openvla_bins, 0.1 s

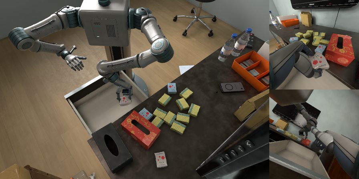R -347 -142 1190, 64 73 24, 34 2 -94, 0, tips 65 96 79, 22 70 106, 5 73 112, -12 68 107, -31 62 93. L -47 59 1039, 7 93 36, -100 8 -1, 27, tips 15 -10 122, 15 -68 123, 7 -36 84, -9 -31 76, -18 -32 68. Camera 1555, -3 -56 -83

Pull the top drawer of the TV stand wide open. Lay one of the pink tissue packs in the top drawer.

128 128 128 128 128 128 0 128 128 128 128 128 128 128 128 128 128 128 128 128 128 128 120 136 143 129 132 135 32 128 128 128 128 128 128 128 128 128 128 128 128 128 128 128
